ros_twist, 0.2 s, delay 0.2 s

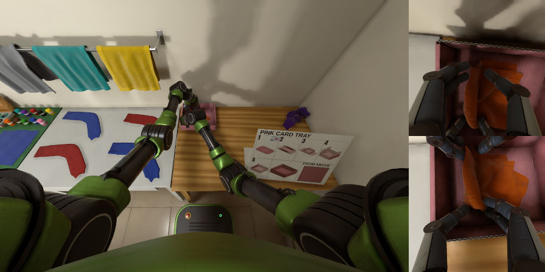R 683 92 45, 54 -8 -84, -1 -100 9, 26, tips 0 -22 146, 12 21 147, -12 21 147. L 799 92 52, 29 7 -95, 1 -100 -7, 26, tips 0 22 145, 12 -21 146, -12 -21 147. Base. Head 0 57. Camera 105 0 775, 54 0 -84, 0 -100 0

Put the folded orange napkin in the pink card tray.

right_twist: {linear: {x: 0.001, y: 0.035, z: 0.052}, angular: {x: 0.09, y: 0.00, z: 0.00}}
right_gripper: {position: 0.028}
right_thumb: {thumb_x: 0.000, thumb_y: 0.000, thumb_z: 0.000}
right_index: {index_x: 0.000, index_y: 0.000, index_z: 0.000}
right_middle: {middle_x: 0.000, middle_y: 0.000, middle_z: 0.000}
left_twist: {linear: {x: 0.001, y: 0.038, z: 0.048}, angular: {x: 0.14, y: 0.00, z: 0.00}}
left_gripper: {position: 0.027}
left_thumb: {thumb_x: 0.000, thumb_y: 0.000, thumb_z: 0.000}
left_index: {index_x: 0.000, index_y: 0.000, index_z: 0.000}
left_middle: {middle_x: 0.000, middle_y: 0.000, middle_z: 0.000}
cmd_vel: {linear: {x: 0.000, y: 0.000}, angular: {z: 0.00}}
head: {pan: 0.00, tilt: 0.00}
